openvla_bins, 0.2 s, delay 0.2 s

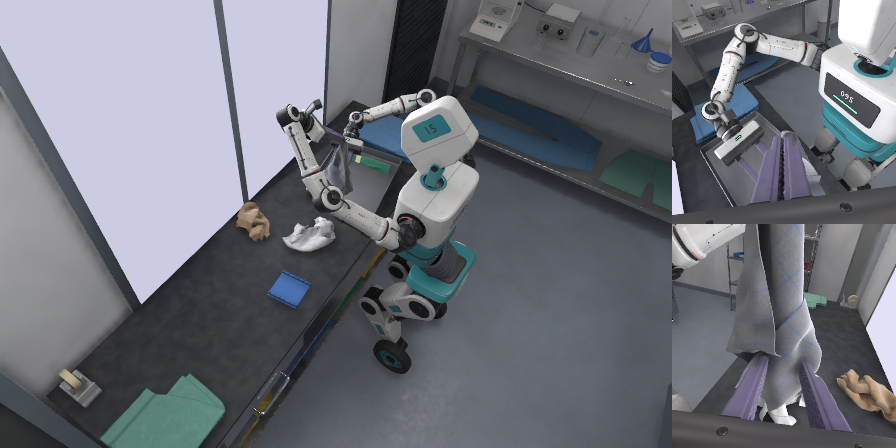R -1 -206 1934, -34 91 -25, -93 -31 18, 44. L 10 -316 1720, 64 14 76, 48 70 -53, 3. Base. Camera 1639, 6 -62 -78

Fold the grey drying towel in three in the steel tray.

128 128 128 128 128 128 88 128 128 128 128 128 128 11 128 128 128
